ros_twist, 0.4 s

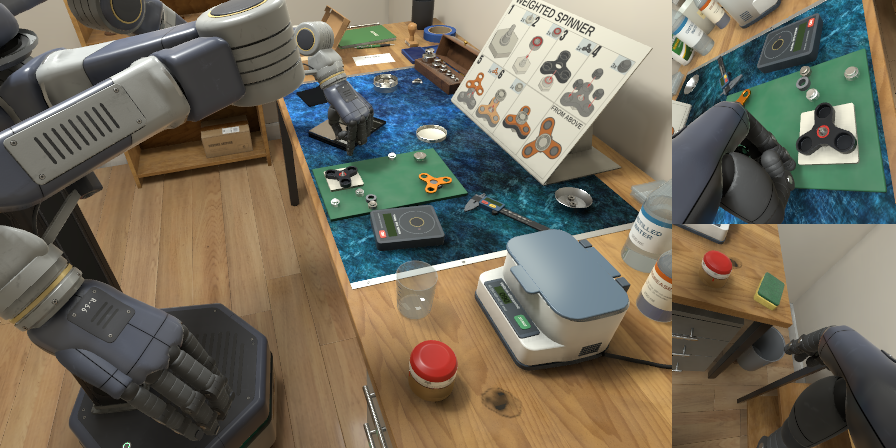R 267 -470 187, 0 0 -100, 94 -34 0, 96, tips 15 -12 123, 21 106 124, 4 106 125, -13 107 122, -28 104 102. L 505 156 53, 0 0 -100, -59 81 0, 0, tips 22 -45 82, 16 -54 126, 6 -43 76, -10 -40 67, -22 -39 62. Base. Camera 429 -732 594, 3 76 -65, 100 -9 -5

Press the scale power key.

right_twist: {linear: {x: 0.000, y: 0.000, z: 0.000}, angular: {x: 0.00, y: 0.00, z: 0.00}}
right_gripper: {position: 0.096}
right_thumb: {thumb_x: 0.000, thumb_y: 0.000, thumb_z: 0.000}
right_index: {index_x: 0.000, index_y: 0.000, index_z: 0.000}
right_middle: {middle_x: 0.000, middle_y: 0.000, middle_z: 0.000}
right_ring: {ring_x: 0.000, ring_y: 0.000, ring_z: 0.000}
right_little: {little_x: 0.000, little_y: 0.000, little_z: 0.000}
left_twist: {linear: {x: 0.006, y: 0.094, z: 0.002}, angular: {x: 0.00, y: 0.00, z: 0.00}}
left_gripper: {position: 0.000}
left_thumb: {thumb_x: 0.000, thumb_y: 0.000, thumb_z: 0.000}
left_index: {index_x: 0.002, index_y: 0.010, index_z: -0.004}
left_middle: {middle_x: 0.000, middle_y: 0.000, middle_z: 0.000}
left_ring: {ring_x: 0.000, ring_y: 0.000, ring_z: 0.000}
left_little: {little_x: -0.001, little_y: 0.000, little_z: -0.004}
cmd_vel: {linear: {x: 0.000, y: 0.000}, angular: {z: 0.000}}
